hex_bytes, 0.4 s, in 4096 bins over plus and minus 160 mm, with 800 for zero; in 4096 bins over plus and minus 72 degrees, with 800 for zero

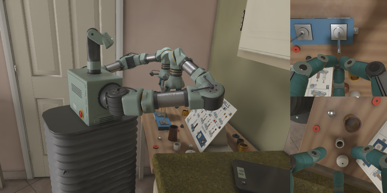R 159 371 981, -1 100 0, 100 1 0, 43, tips 0 -30 146, 26 15 146, -26 15 147. L 143 402 1291, 0 100 0, -58 0 82, 6, tips 0 9 146, 10 -5 147, -12 -6 147. Base. Camera 605, 1 33 95, 100 -4 0

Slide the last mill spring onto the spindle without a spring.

800800800800800800B16800800800800800800800800800851849835800800800FFF800800800800800800800800800800800800
